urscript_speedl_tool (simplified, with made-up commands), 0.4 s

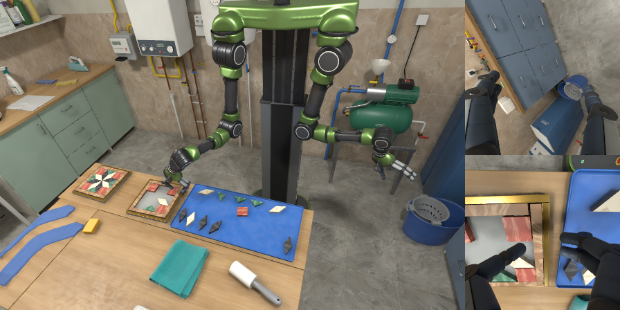R -367 970 893, -1 100 0, 97 1 -24, 47, tips 0 -32 129, 12 32 131, -12 32 131. L 687 922 849, 59 71 -38, -39 66 64, 126, tips 0 75 145, 12 -74 147, -12 -74 147. Base. Camera 1874, -6 65 76, 100 9 0

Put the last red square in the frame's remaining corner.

right: speedl(in_tool([-0.038, 0.257, 0.001, 0.00, 0.00, -0.12]), a=5)
right: rq_move(160)
right: set_thumb([0.000, 0.000, 0.000])
right: set_index([0.000, 0.000, 0.000])
right: set_middle([0.000, 0.000, 0.000])
left: speedl(in_tool([0.000, 0.000, 0.000, 0.00, 0.00, 0.00]), a=5)
left: rq_move(0)
left: set_thumb([0.000, 0.000, 0.000])
left: set_index([0.000, 0.000, 0.000])
left: set_middle([0.000, 0.000, 0.000])
set_base([0.000, 0.000, 0.000])
